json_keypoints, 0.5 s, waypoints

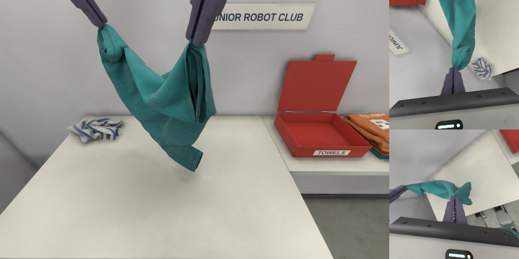R 435 -5 1198, 35 28 -90, -54 -72 -43, 3. L 589 209 1198, 51 -16 -84, -68 53 -51, 2. Base. Head 0 40. Camera 155 0 1249, 76 0 -64, 0 -100 0
{"right": {"points": [393.3, -38.5, 1305.9, 441.2, 2.9, 1203.2, 428.7, -13.8, 1193.3]}, "left": {"points": [527.5, 227.9, 1299.1, 581.6, 215.2, 1192.1, 596.7, 203.3, 1203.6]}, "base": [0.0, 0.0, 0.000], "head": [-0.001, 0.701]}

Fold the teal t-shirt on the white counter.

{"right": {"points": [388.5, -25.6, 1305.5, 428.7, 39.9, 1212.5, 412.7, 26.4, 1199.4]}, "left": {"points": [538.4, 240.4, 1301.0, 605.6, 234.8, 1201.2, 616.9, 221.9, 1211.5]}, "base": [0.0, 0.0, -0.001], "head": [-0.002, 0.701]}
